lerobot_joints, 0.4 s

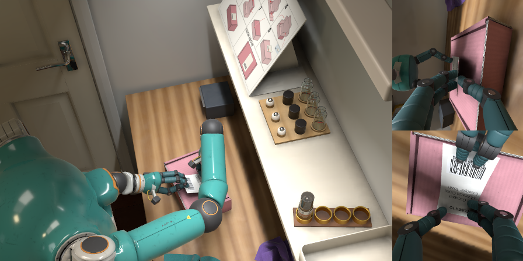R joints 78 20 -61 64 74 -94 -37, 502 -18 87, -10 -1 -99, -4 100 0, 37, tips 0 -29 145, 12 26 147, -12 25 144. L joints 12 15 -45 125 -22 -61 39, 411 2 102, 84 -32 -43, -43 10 -90, 0, tips 0 7 145, 12 -6 147, -12 -7 146. Torso joints 481. Base. Camera -24 -851 1595, 32 53 -79, 82 -57 -6
{"right_j1.pos": 78.1, "right_j2.pos": 20.4, "right_j3.pos": -61.5, "right_j4.pos": 64.1, "right_j5.pos": 73.9, "right_j6.pos": -93.6, "right_j7.pos": -36.8, "right_grip.pos": 29, "right_thumb_x.pos": 0.0, "right_thumb_y.pos": -28.7, "right_thumb_z.pos": 144.6, "right_index_x.pos": 11.5, "right_index_y.pos": 25.7, "right_index_z.pos": 146.5, "right_middle_x.pos": -11.5, "right_middle_y.pos": 25.2, "right_middle_z.pos": 144.5, "left_j1.pos": 11.6, "left_j2.pos": 15.0, "left_j3.pos": -45.4, "left_j4.pos": 125.1, "left_j5.pos": -22.1, "left_j6.pos": -61.4, "left_j7.pos": 39.2, "left_grip.pos": 0, "left_thumb_x.pos": 0.0, "left_thumb_y.pos": 6.8, "left_thumb_z.pos": 144.9, "left_index_x.pos": 11.5, "left_index_y.pos": -6.0, "left_index_z.pos": 146.7, "left_middle_x.pos": -11.5, "left_middle_y.pos": -6.6, "left_middle_z.pos": 145.7, "t1.pos": 481.5, "forward.pos": 0.0, "left.pos": 0.0, "turn_left.pos": 0.0}

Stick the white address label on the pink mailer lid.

{"right_j1.pos": 77.6, "right_j2.pos": 20.2, "right_j3.pos": -61.9, "right_j4.pos": 63.2, "right_j5.pos": 73.6, "right_j6.pos": -93.1, "right_j7.pos": -37.2, "right_grip.pos": 20, "right_thumb_x.pos": 0.0, "right_thumb_y.pos": -21.5, "right_thumb_z.pos": 144.3, "right_index_x.pos": 11.5, "right_index_y.pos": 21.6, "right_index_z.pos": 146.0, "right_middle_x.pos": -11.5, "right_middle_y.pos": 22.2, "right_middle_z.pos": 145.6, "left_j1.pos": 12.0, "left_j2.pos": 14.9, "left_j3.pos": -45.3, "left_j4.pos": 125.7, "left_j5.pos": -22.1, "left_j6.pos": -61.9, "left_j7.pos": 38.8, "left_grip.pos": 0, "left_thumb_x.pos": 0.0, "left_thumb_y.pos": -2.9, "left_thumb_z.pos": 140.0, "left_index_x.pos": 11.5, "left_index_y.pos": 2.5, "left_index_z.pos": 142.2, "left_middle_x.pos": -11.5, "left_middle_y.pos": -0.9, "left_middle_z.pos": 143.4, "t1.pos": 479.8, "forward.pos": 0.0, "left.pos": 0.1, "turn_left.pos": 0.0}
